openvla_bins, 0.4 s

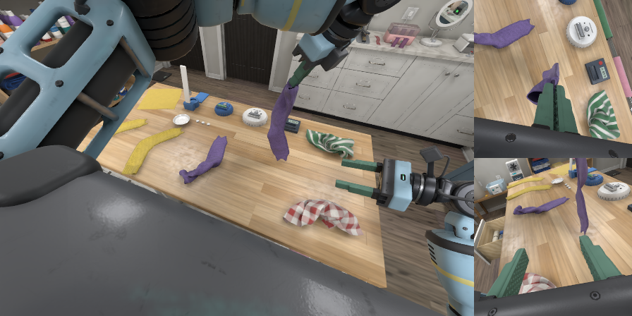R 280 40 436, -80 -18 58, 54 -65 53, 68. L 148 -196 419, -25 28 93, 81 -47 36, 2. Base. Head 22 52. Camera 1385, 0 -62 -79

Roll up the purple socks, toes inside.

128 128 128 128 128 128 158 130 124 132 128 138 141 2 128 128 128 128 128
